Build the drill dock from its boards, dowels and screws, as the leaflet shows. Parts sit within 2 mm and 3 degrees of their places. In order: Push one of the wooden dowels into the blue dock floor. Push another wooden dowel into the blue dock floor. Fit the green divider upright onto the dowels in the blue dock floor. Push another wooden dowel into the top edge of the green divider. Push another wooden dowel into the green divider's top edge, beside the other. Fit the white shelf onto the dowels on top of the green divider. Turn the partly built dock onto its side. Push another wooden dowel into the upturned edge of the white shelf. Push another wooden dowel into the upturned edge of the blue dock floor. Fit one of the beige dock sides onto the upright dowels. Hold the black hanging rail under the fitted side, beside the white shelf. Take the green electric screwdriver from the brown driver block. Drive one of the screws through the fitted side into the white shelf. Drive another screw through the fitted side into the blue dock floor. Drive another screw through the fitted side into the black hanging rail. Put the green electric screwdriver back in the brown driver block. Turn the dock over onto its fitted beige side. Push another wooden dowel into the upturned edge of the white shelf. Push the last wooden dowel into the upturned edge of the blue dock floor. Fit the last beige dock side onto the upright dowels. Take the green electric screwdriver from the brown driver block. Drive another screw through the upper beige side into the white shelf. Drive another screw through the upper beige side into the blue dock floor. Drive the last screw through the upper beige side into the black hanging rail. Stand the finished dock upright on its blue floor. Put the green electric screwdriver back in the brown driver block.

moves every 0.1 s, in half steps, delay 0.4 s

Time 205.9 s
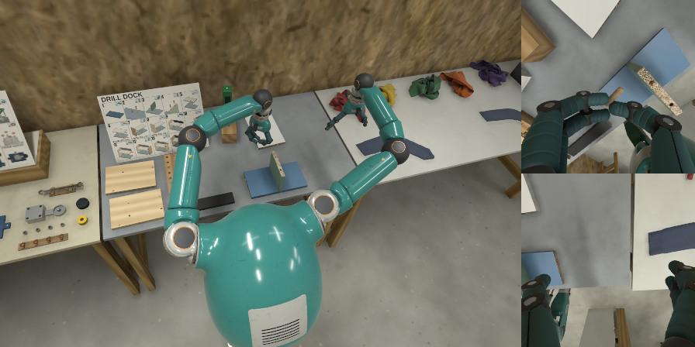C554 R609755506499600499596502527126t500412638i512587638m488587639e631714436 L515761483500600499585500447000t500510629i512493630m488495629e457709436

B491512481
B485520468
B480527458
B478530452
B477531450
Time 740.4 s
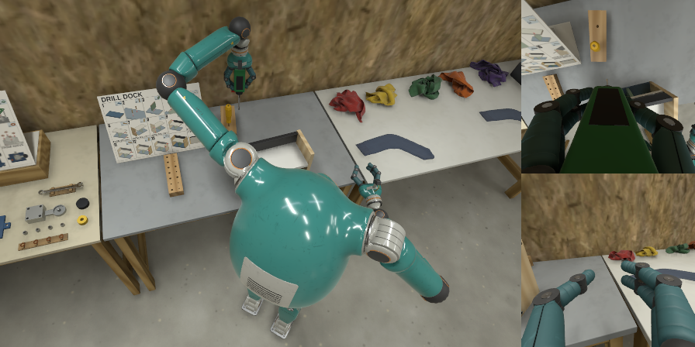C554 R627772462492495600600500508036t500473645i512526646m488526646e659765334 L493711511502600501600498506035t500525645i512473646m488474646e441676461

hold
hold
hold
hold
L503498521501500499500
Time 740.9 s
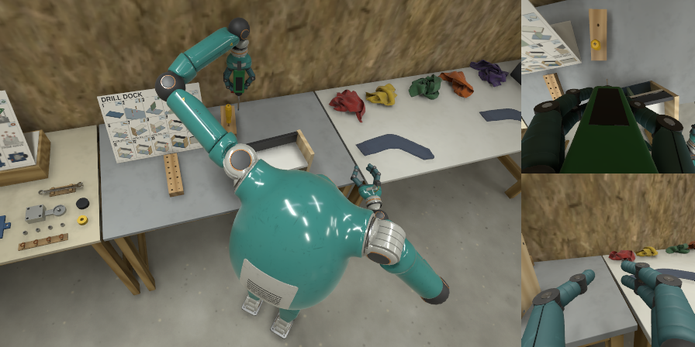C554 R627772462492495600600500508036t500473645i512526646m488526646e658765334 L493711510502600501600498507035t500525645i512473646m488474646e441676460

L505508548
L509528577
L510542597
L504548603
L496552601501498501500
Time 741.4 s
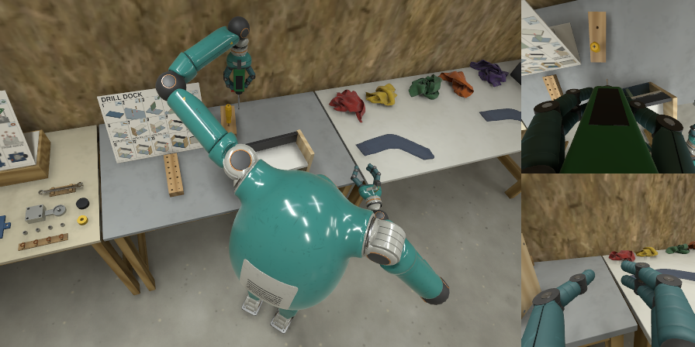C554 R627772461492495600600500508036t500473645i512526646m488526646e658765334 L493711513503600502600497507035t500525645i512473646m488474646e441676461

L481556596
L468562587
L450570568501498501500
L438576549e511528515
L445572526500498500500
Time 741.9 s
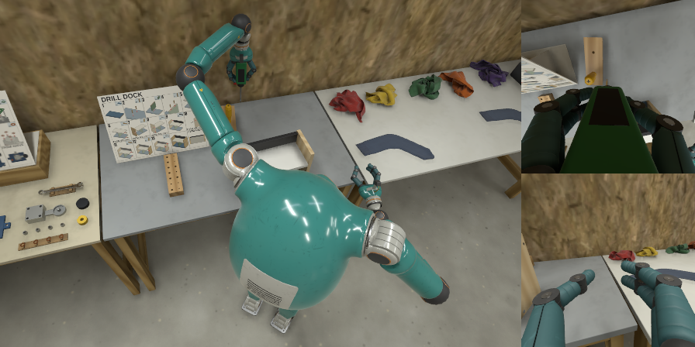C554 R627772462492495600600500508036t500473645i512526646m488526646e659765334 L494724539502600501600498507035t500525645i512473646m488474646e454677473

L459566509
L479556503
L493540499501498501500
L499520499
hold
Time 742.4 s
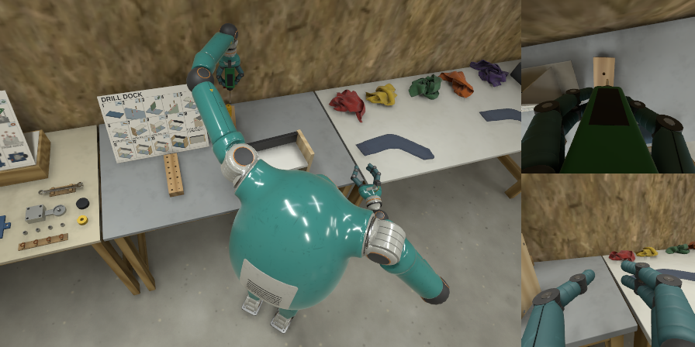C554 R627772462492495600600500508036t500473645i512526646m488526646e659765334 L481744553502600500600498509035t500525645i512473646m488474646e461685480

hold
hold
hold
hold
L500496497
hold
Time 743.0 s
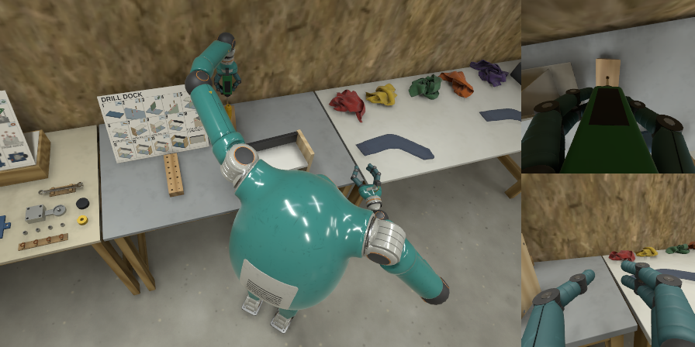C554 R627772462492495600600500508036t500473645i512526646m488526646e658765334 L479751553501600501600499510035t500525645i512473646m488474646e459689480

L500498497
hold
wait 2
L500502500
L500510500499500499500
L501516501
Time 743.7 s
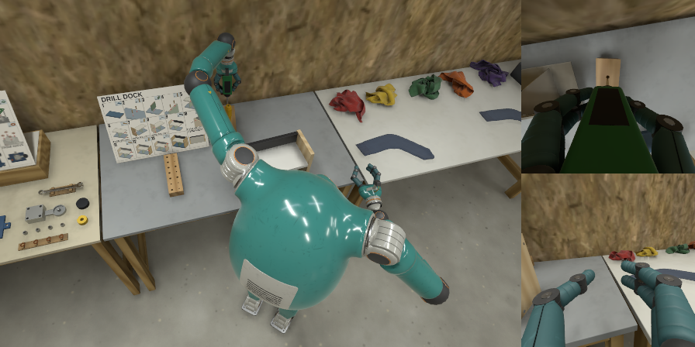C554 R627772462492495600600500508036t500473645i512526646m488526646e658765334 L479751553501600501600499510035t500525645i512473646m488474646e459688480

L501520501
L501520501
L500516500
L500512500
L500508500
hold
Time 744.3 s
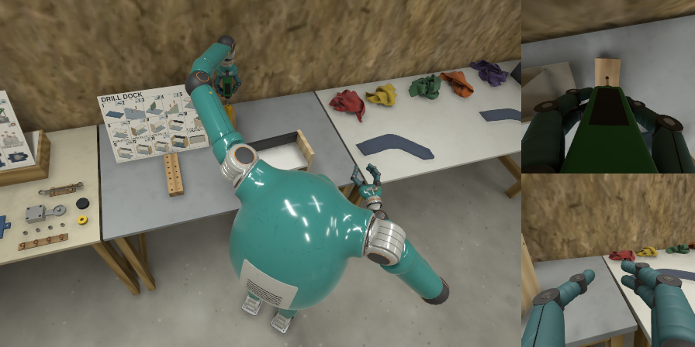C554 R627772462492495600600500508036t500473645i512526646m488526646e658765334 L479755553502600500600498510035t500525645i512473646m488474646e459690481

hold
hold
L500510500
L500522500
L500536500
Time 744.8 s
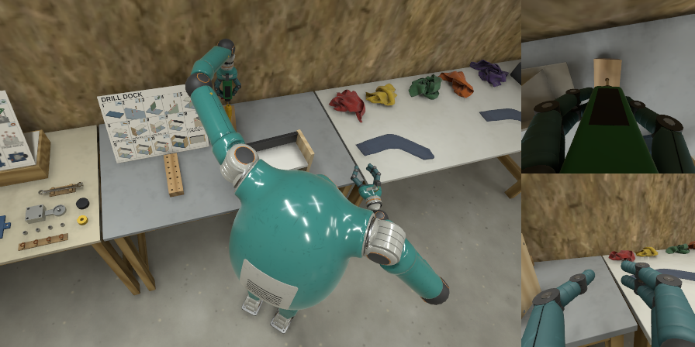C554 R627772462492495600600500508036t500473645i512526646m488526646e658765334 L479758553502600500600498510035t500525645i512473646m488474646e459691481

L500542500
L501540499
L500532500
L500522500
L501516501
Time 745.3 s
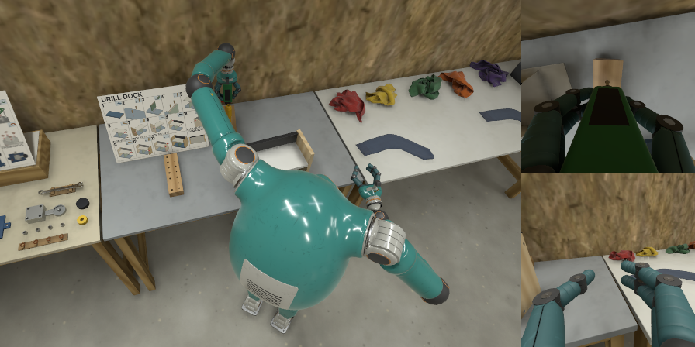C554 R627772461492495600600500508036t500473645i512526646m488526646e658765334 L479765553501600500600499510035t500525645i512473646m488474646e460693481

hold
hold
L500498500
hold
L500500500t500465483i500529489m500529489
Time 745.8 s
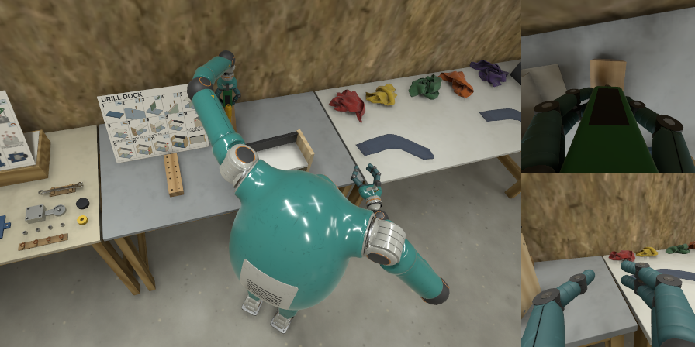C554 R627772461492495600600500508036t500473645i512526646m488526646e658765334 L479772553501600500600499510035t500525645i512473646m488474646e460697482

Lt500487496i500510498m500510498
Lt500501500i500499500m500499500
Lt500502500i500498500m500498500
Lt500503500i500497500m500497500
L500498500499500499500t500503500i500497500m500497500
Lt500509500i500492500m500492500
Li500493500m500493500
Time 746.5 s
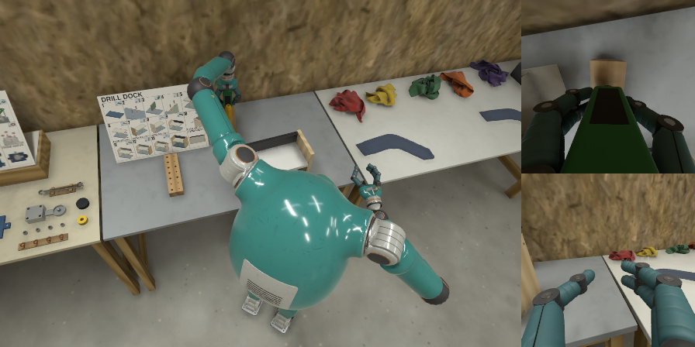C554 R627772461492495600600500508036t500473645i512526646m488526646e658765334 L479772553501600500600499510039t500528645i512472647m488472647e460697482

Li500495500
hold
hold
hold
hold
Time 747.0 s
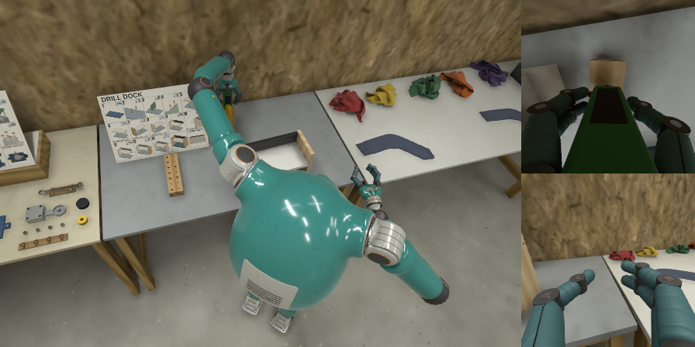C554 R627772461492495600600500508036t500473645i512526646m488526646e658765334 L479772553502600500600498510055t500536645i512464647m488464647e460697483

hold
L499500499
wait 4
L500474500
L500446500
L500418500
L499404499e499458489
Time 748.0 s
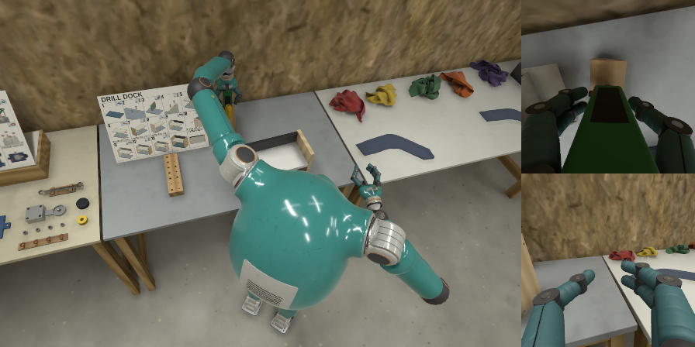C554 R627772461492495600600500508036t500473645i512526646m488526646e658765334 L479772553502600500600498510057t500537645i512463647m488463647e460697482

L500404500
L500416500
L500438500
L499458499
L500478500
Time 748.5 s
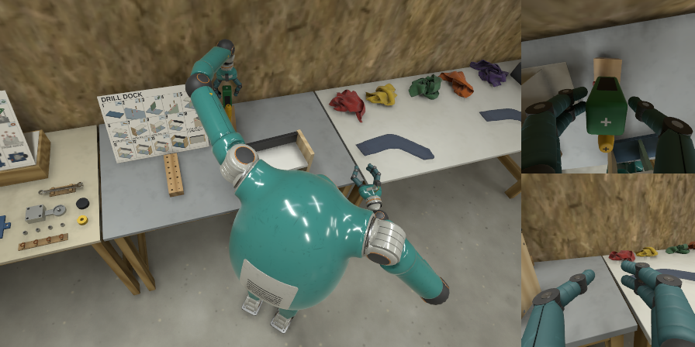C554 R627772461492495600600500508036t500473645i512526646m488526646e658765334 L479756553502600500600498510057t500537645i512463647m488463647e459691481

L500492500
hold
hold
hold
hold
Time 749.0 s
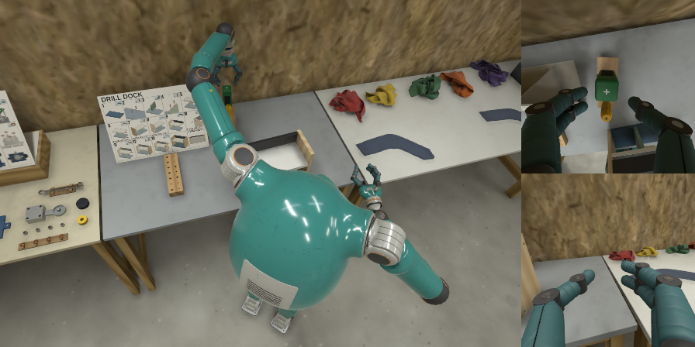C554 R627772461492495600600500508036t500473645i512526646m488526646e658765334 L479741553502600500600498510057t500537645i512463647m488463647e461685480

L501500501
hold
L501502501
hold
hold
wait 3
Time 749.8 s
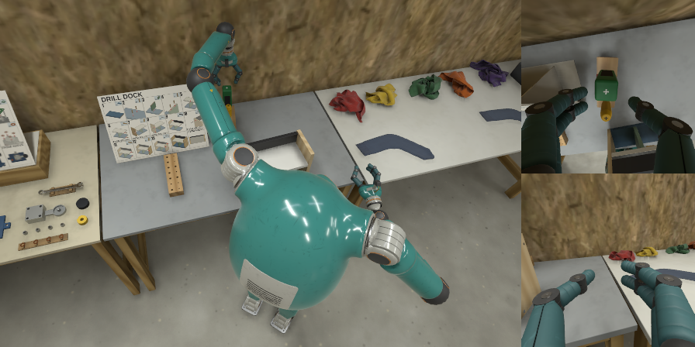C554 R627772461492495600600500508036t500473645i512526646m488526646e658765334 L479741553502600499600498510057t500537645i512463647m488463647e461686480

hold
hold
hold
hold
hold
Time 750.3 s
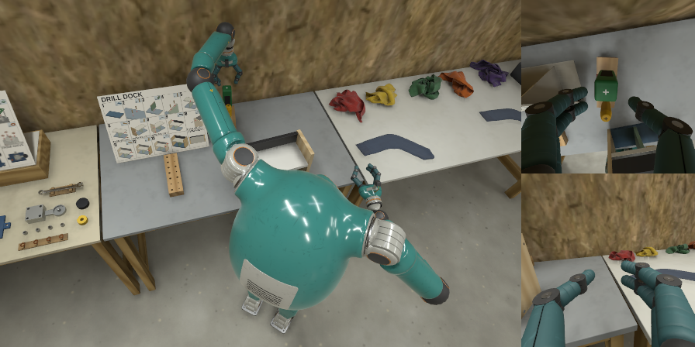C554 R627772461492495600600500508036t500473645i512526646m488526646e658765334 L479741553502600499600498510057t500537645i512463647m488463647e461686480

hold
hold
hold
hold
hold
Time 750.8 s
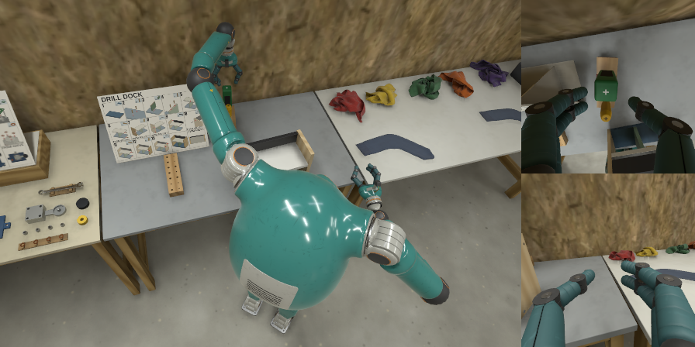C554 R627772461492495600600500508036t500473645i512526646m488526646e658765334 L479741553502600499600498510057t500537645i512463647m488463647e461686480

done
